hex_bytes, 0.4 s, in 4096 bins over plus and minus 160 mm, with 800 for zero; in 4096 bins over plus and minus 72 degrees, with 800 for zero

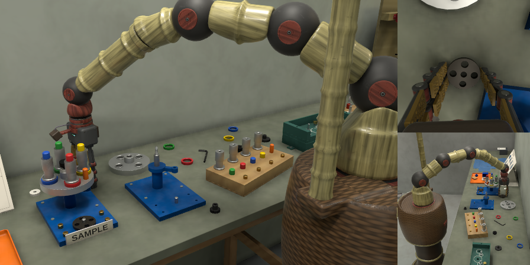R -337 597 1099, 0 100 0, 71 0 -70, 57. Base. Camera 618, 0 37 93, 100 -1 0

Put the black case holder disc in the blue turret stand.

80380A5FE800800800A46800800800
